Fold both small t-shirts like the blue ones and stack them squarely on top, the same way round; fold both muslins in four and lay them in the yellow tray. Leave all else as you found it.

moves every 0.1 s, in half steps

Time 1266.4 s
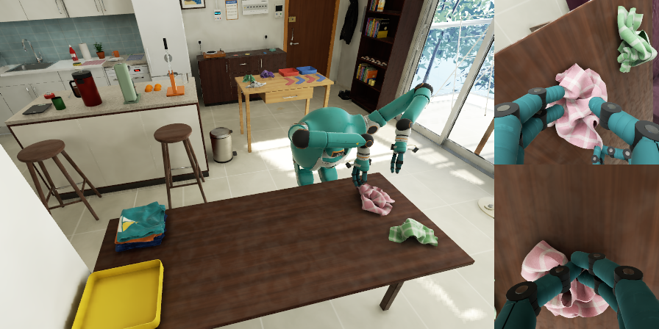C536 R633707499503599486480515597000t500496645i512502646m488508646e558645507 L684699510482582446475443422026t500522645i512479647m488479647e741628597

R476440482488500498500 L499482468508482498500e473482467
R476440482488500498500 L499480468508480498500e475486466
R477440483489500499500 L502480467508480498500e476488464
R479444484489500499500 L501484469508484498500e477490467
R485466490 L499490481505490498500e485496478
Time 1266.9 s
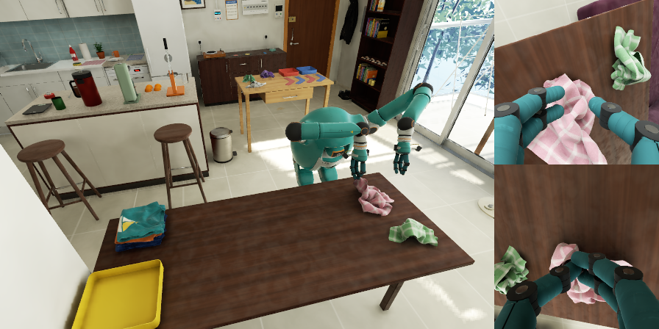C536 R627692495505597475480525595000t500497645i512502646m488508646e550638512 L684694502492587451487450414026t500522645i512479647m488479647e734624588

R495488497 L499496493
hold
hold
hold
hold
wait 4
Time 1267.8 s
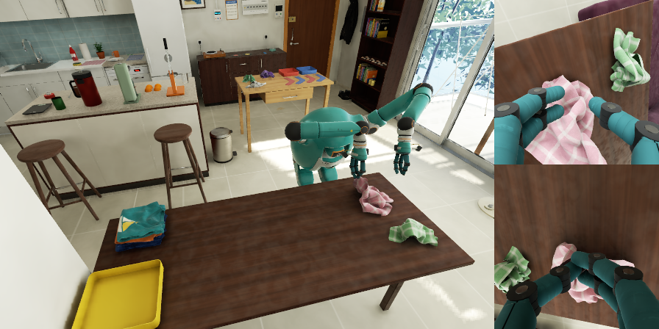C536 R627691495505597475480525595000t500497644i512502646m488508646e549638512 L684694502493587451488450414026t500522645i512479647m488479647e733624587

R491472488490498497500
R480442478480496496500
R473428474476494494500
R473430474478494495500
R476432473478494495500
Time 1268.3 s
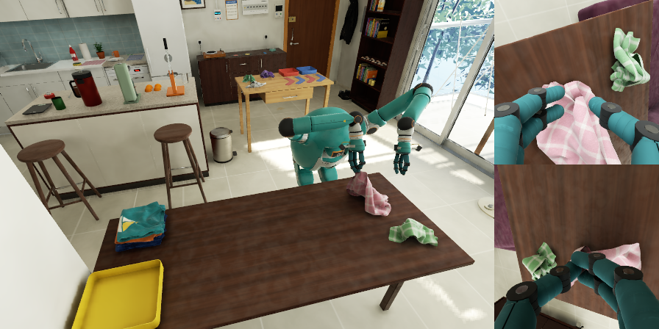C536 R621676488511590459478543588000t500497644i512502646m488508646e542635516 L684694502493587451488450414026t500522645i512479647m488479647e733624587

R476432473478494495500e472498514
R476432473478494495500e473500512
R476432473478494495500
R483434477474496493500
R490438481473496492500
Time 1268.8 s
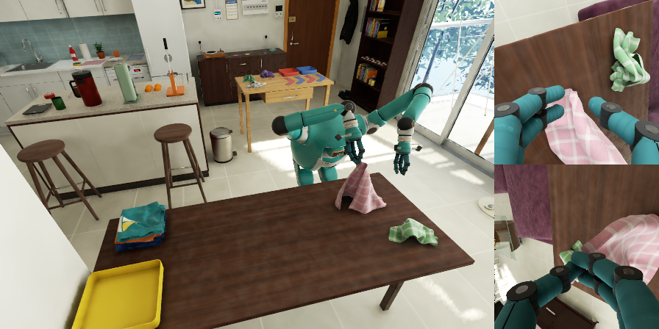C536 R616658481519578441477562575000t500497644i512502646m488508646e535634520 L684694502493587451488450414026t500522645i512479647m488479647e733624587

R494440483473496492500e485508503
R494440481474496493500
R494442481475496491500
R494440483474496490500
R494440483473494492500
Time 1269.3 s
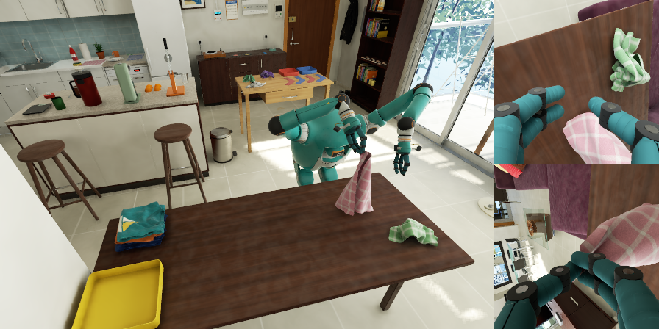C536 R615641476527560425480580557000t500497644i512502646m488508646e531635522 L684694502493587451488450414026t500522645i512479647m488479647e733624587

R494440481473494492500e486512501
R493440480474496490500e487514499
R494446481475496491500 L500500500
R497466489482498495500
R499488497
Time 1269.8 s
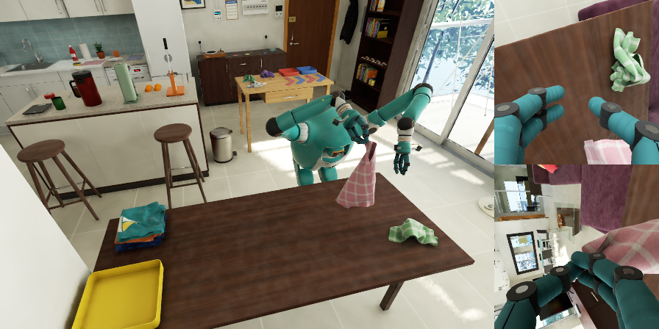C536 R614628472533542416484591539000t500497644i512502646m488508646e528637523 L684694502493587451488450414026t500522645i512479647m488479647e733624587

hold
hold
hold
hold
hold
